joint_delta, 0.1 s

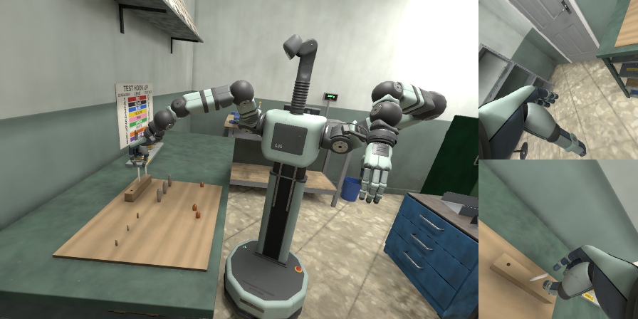R joints 123 -14 -55 92 -22 -24 71, 527 -466 126, 0 0 -100, 24 -97 0, 13, tips 13 21 104, 13 57 105, 5 37 62, -8 34 55. L joints 152 49 51 110 66 -8 -33, 504 267 242, 0 0 -100, -100 0 0, 81, tips 13 10 103, 18 -89 104, 3 -89 105, -11 -90 102. Torso joints 705. Base. Camera 1077 158 455, -87 -35 -34, -41 91 11

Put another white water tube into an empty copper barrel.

R493505502494503502502499t500500500i500500500m500500500r500500499 L499499500499500500500500 B500500500
